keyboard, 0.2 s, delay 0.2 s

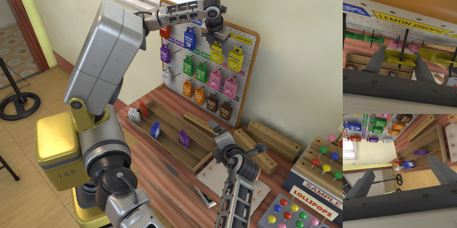R 148 647 540, -11 47 88, 44 81 -38, 110. L 192 567 971, 24 94 25, 72 0 -70, 54. Base. Camera 1002, -1 70 71, 100 1 0

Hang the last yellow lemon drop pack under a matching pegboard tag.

L> d1 f1 w1 x4
